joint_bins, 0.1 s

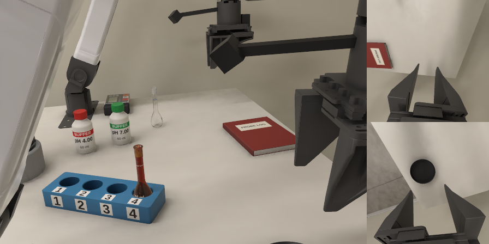R joints 0 28 71 83 88 3, 400 -292 939, -4 3 -100, 6 100 3, 75. L joints 0 25 77 79 87 -1, 398 290 930, -1 -6 -100, 1 100 -6, 40. Camera 256 -577 1114, 7 93 -36, 99 -9 -5

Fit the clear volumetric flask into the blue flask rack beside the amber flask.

128 128 128 128 128 128 255 131 117 140 121 127 123 136
